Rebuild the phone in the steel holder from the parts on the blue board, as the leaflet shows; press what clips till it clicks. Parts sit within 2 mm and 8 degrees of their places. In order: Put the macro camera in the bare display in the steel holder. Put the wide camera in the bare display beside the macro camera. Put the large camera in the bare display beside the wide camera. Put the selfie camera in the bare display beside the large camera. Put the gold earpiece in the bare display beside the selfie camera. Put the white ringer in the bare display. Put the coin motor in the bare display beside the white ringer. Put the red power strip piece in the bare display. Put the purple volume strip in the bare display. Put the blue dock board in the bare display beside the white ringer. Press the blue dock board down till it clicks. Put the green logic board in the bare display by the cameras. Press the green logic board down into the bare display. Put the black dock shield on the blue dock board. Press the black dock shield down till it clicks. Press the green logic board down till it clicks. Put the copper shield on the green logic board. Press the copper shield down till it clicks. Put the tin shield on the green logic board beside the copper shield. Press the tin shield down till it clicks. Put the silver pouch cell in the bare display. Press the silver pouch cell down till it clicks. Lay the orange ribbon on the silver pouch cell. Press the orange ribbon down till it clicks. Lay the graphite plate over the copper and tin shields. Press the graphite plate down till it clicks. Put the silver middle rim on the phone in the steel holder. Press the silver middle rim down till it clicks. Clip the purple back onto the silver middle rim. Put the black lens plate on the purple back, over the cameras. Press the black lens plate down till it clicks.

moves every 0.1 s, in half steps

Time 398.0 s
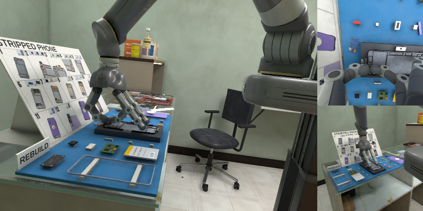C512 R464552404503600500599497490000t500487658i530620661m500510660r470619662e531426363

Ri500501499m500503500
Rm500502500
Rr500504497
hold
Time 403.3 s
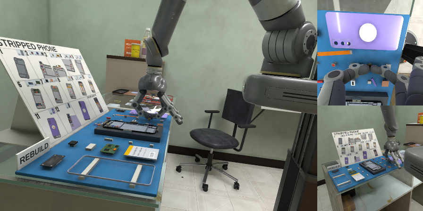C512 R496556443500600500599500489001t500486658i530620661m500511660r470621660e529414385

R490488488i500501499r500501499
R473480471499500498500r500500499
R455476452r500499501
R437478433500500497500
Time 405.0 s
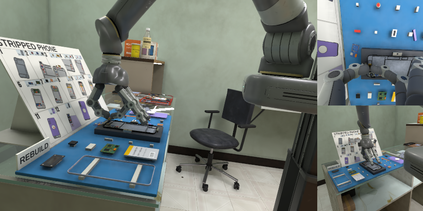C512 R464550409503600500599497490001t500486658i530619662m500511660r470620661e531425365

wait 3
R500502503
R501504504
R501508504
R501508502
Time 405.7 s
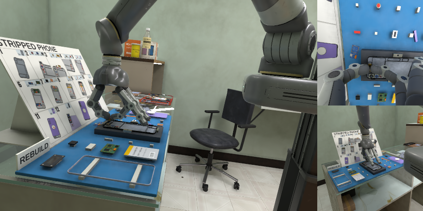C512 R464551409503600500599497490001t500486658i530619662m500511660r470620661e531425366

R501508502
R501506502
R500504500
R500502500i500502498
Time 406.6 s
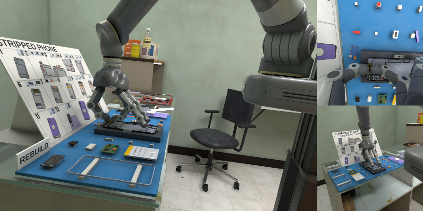C512 R464552410503600500599497490005t500485658i530619662m500513660r470620661e530426366

Ri500504496r500503497
Ri500505496m500501500r500504497
Rr500503497
Ri500502498
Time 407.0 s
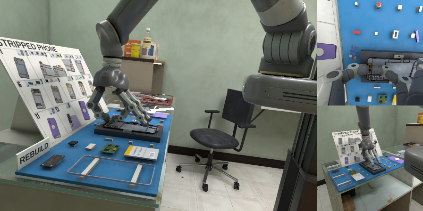C512 R464552410503600500599497490006t500484658i530624658m500514660r470624658e530426366

Rr500501499
hold
R504496505
R509492511i500503497
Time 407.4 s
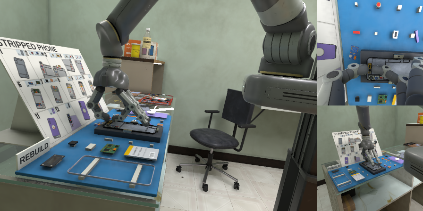C512 R465552410503600500599497490007t500484658i530619662m500514660r470625656e530426366

R523490525i500503497
R536490540501500502500t500498500i500503497m500502500
R545494551500500503500i500506494
R549498556500500503500
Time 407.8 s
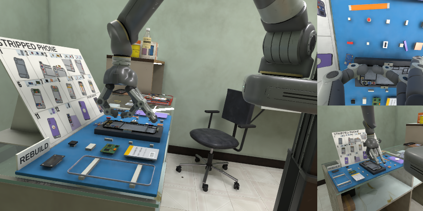C512 R472550418502600500599498490009t500483658i530617663m500515660r470625657e532421369

R546500553
R541502546501500502500
R531502534
R522500523
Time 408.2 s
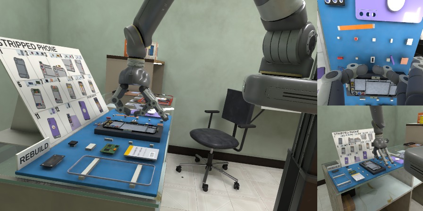C512 R480550427500600500599500490011t500482658i530619662m500516660r470625657e533416375

R512500514
R505500506
hold
hold
hold
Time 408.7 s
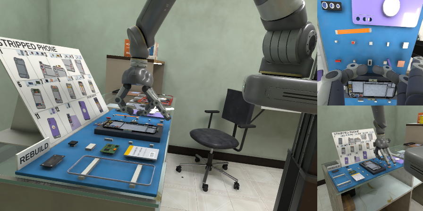C512 R482550430500600500599500490011t500482658i530619662m500516660r470625657e533416376

hold
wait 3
R500506500
R500512500
R498516501
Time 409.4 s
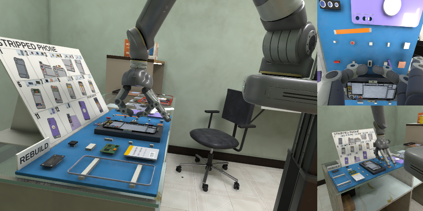C512 R482552430500600500599500490011t500482658i530619662m500516660r470625657e532416375

R500518500
R500518500
R500514500
R500508500
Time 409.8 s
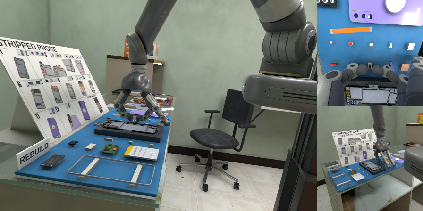C512 R482556430500600500599500490011t500482658i530619662m500516660r470625657e530419376

R500504500
R501502502
hold
hold
Rt500505500m500496500
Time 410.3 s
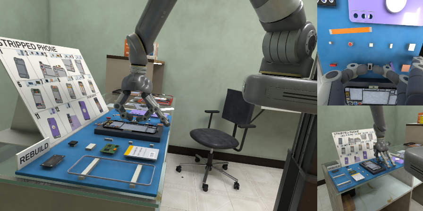C512 R482556430500600500599500490011t500482658i530619662m500516660r470625657e529419376

Rm500495500
Rt500505500m500495500
Rt500504500m500495500
Rt500500499i500505495m500498498r500499501
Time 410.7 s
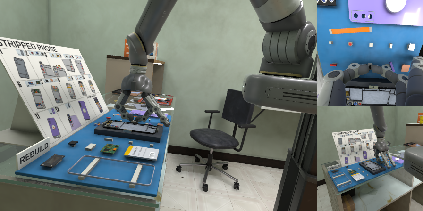C512 R482556430500600500599500490004t500485659i530619662m500513661r470625657e530419376

Ri500504496r500497503
hold
R500500500t500500499i500504497m500499499r500497503
Rr500499501
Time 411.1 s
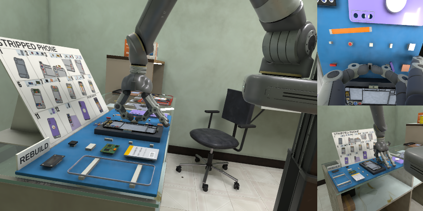C512 R482556430500600500599500490005t500484658i530618663m500513660r470622659e530419376

hold
R505494496
R509488490
R524482475
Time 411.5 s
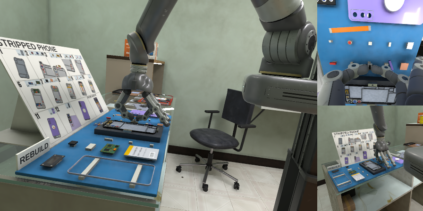C512 R483555429500600500599500490005t500484658i530621661m500513660r470622659e531418375

R539478460
R549478446
R552482441
R549490446500500500500
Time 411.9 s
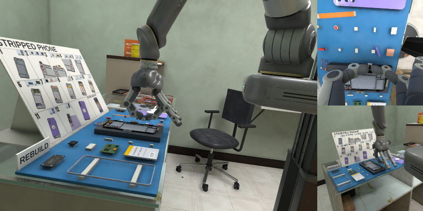C512 R493550418500600500599500489005t500484658i530621660m500513660r470622659e542410369

R544498453
R533500465
R522500476
R511500485
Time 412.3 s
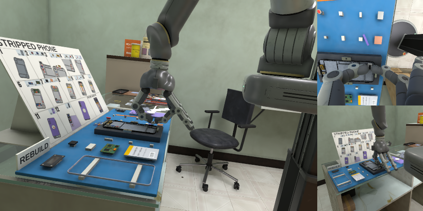C512 R501550410499600500599501490005t500484658i530621660m500513660r470622659e550407365

R505500493
hold
hold
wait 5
R501504502
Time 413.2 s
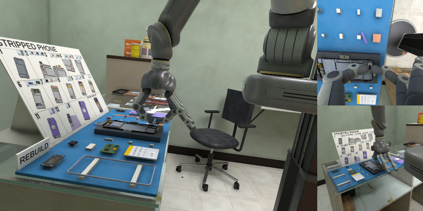C512 R501550409500600500599500490005t500484658i530621660m500513660r470622659e550407365

R503508500
R503510500
R500508500
R500506500
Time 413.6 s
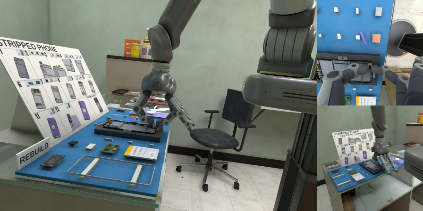C512 R502552409500600500599500490005t500484658i530621660m500513660r470622659e549407365

Ri500501499
hold
Rt500499500i500501500m500501500
Rt500497500m500503500
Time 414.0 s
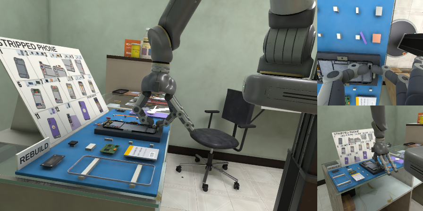C512 R502552409500600500599500490005t500484658i530620661m500513660r470622659e549408365

Ri500501499
Rt500498500i500502498r500501499
Ri500503498r500502498
Ri500503497
Rr500503497
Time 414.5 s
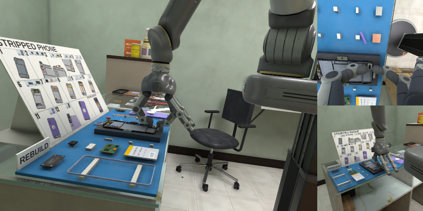C512 R502552409500600500599500490010t500482658i530624658m500515660r470622660e549408365

Ri500501499
Ri500505496r500504496
R498500501i500505496
R497496505i500503497
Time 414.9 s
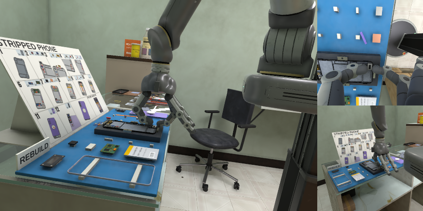C512 R502552409500600500599500490010t500482658i530624657m500515660r470622660e549408365

R493492511
R481488527r500503497
R466486541t500501500m500499500
R454492557i500504496m500499500r500505496
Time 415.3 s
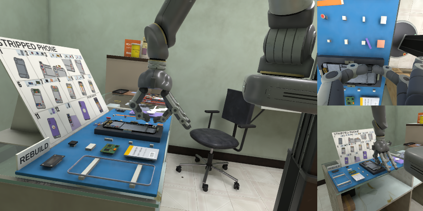C512 R497550414500600500599500490010t500482658i530622660m500515660r470621660e546408368

R445498569i500504496m500499500
R441502573m500501500r500504496
R441502573i500504496m500501500r500501499
R445504569
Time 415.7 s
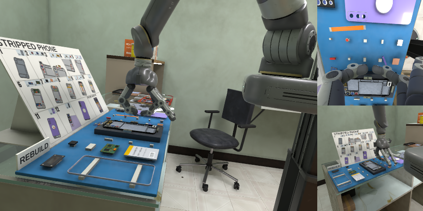C512 R485550430500600500599500490009t500483658i530622660m500515660r470625656e534414376

R447504565
R455502558
R462502548
R471502534
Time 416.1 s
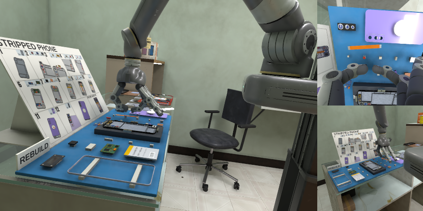C512 R474551443500600500599500490010t500483658i530622660m500516660r470625657e525420384

R482500523
R490500513
hold
R498500501
